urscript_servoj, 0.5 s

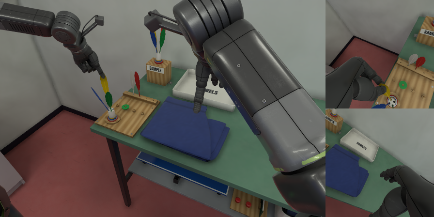R joints 85 56 -55 118 -111 98 -127, 456 -242 331, 0 0 -100, 100 0 0, 96, tips 15 -12 123, 21 106 124, 4 106 125, -13 107 122, -28 104 102. L joints 111 45 -114 104 75 -74 130, 529 212 203, 13 -40 -91, -48 -83 29, 0, tips 15 -40 125, 16 -52 126, 7 -44 67, -10 -41 59, -22 -40 53. Torso joints 312. Base. Camera 82 -363 608, 64 42 -64, 54 -84 -1
servoj([1.4892, 0.9769, -0.9568, 2.0562, -1.9415, 1.7114, -2.2157]) # right
rq_move(0) # right
set_thumb([0.015, -0.012, 0.123]) # right
set_index([0.021, 0.106, 0.124]) # right
set_middle([0.004, 0.106, 0.125]) # right
set_ring([-0.013, 0.107, 0.122]) # right
set_little([-0.028, 0.104, 0.102]) # right
servoj([1.9446, 0.7787, -1.9868, 1.8072, 1.3151, -1.2962, 2.2620]) # left
rq_move(255) # left
set_thumb([0.015, -0.040, 0.125]) # left
set_index([0.016, -0.052, 0.126]) # left
set_middle([0.007, -0.044, 0.067]) # left
set_ring([-0.010, -0.041, 0.059]) # left
set_little([-0.022, -0.040, 0.053]) # left
set_torso([0.312])
set_base([0.000, 0.000, 0.0000])

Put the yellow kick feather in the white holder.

servoj([1.9395, 0.7684, -1.9940, 1.8144, 1.2910, -1.3057, 2.2897]) # left
rq_move(254) # left
set_thumb([0.017, -0.048, 0.123]) # left
set_index([0.017, -0.045, 0.124]) # left
set_little([-0.021, -0.040, 0.053]) # left
